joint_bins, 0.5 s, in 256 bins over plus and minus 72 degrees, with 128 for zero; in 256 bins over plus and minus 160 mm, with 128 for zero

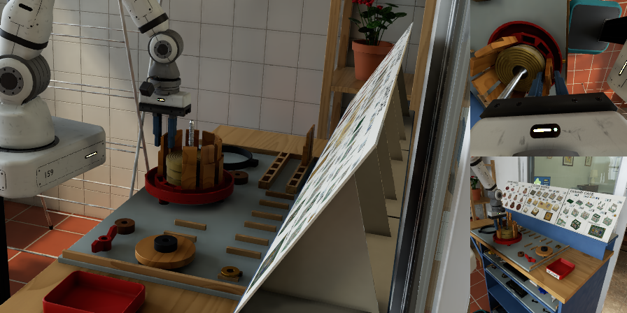R joints -20 11 137 0 32 -78, 382 118 138, 1 0 -100, -99 -15 -1, 22. Torso joints 549. Base. Camera 1110 -1098 604, -39 86 -33, 90 43 6

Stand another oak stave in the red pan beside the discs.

127 116 120 128 148 129 51 128 128 128 128
